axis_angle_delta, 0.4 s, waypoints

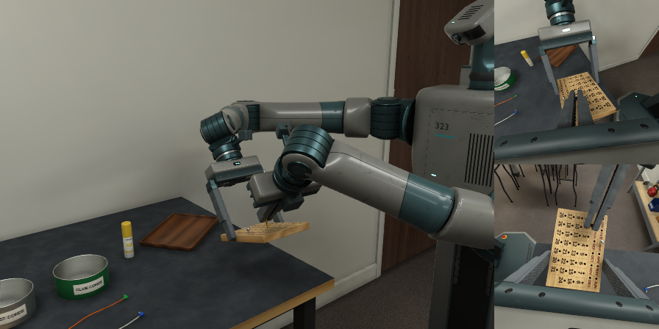R 595 -266 140, 11 61 -79, 98 -18 0, 120. L 625 -206 198, -31 -66 -69, -93 36 7, 6. Camera 1237 387 545, -66 -70 -27, -72 69 -2

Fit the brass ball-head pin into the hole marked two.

right position: 0.0 0.0 0.1; rotation: 0.98 -0.18 0.02 0.2; gripper: 10.3
left position: 0.1 0.3 -0.3; gripper: 0.0
